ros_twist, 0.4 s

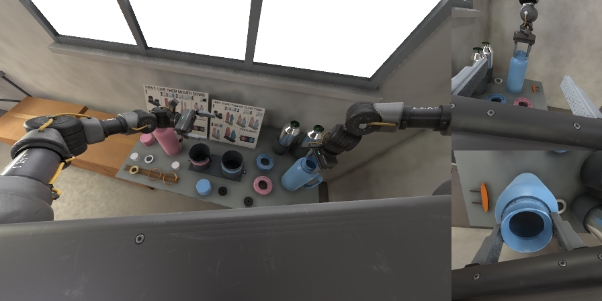R 373 -407 255, 0 0 -100, 100 0 0, 68. L 510 42 387, -30 -95 0, -95 30 0, 110. Base. Camera 117 -4 874, 49 -3 -87, -6 -100 0

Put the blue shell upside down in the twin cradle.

right_twist: {linear: {x: -0.001, y: 0.001, z: 0.023}, angular: {x: 0.00, y: 0.00, z: 0.00}}
right_gripper: {position: 0.058}
left_twist: {linear: {x: 0.000, y: 0.000, z: 0.000}, angular: {x: 0.00, y: 0.00, z: 0.00}}
left_gripper: {position: 0.110}
cmd_vel: {linear: {x: 0.000, y: 0.000}, angular: {z: 0.000}}
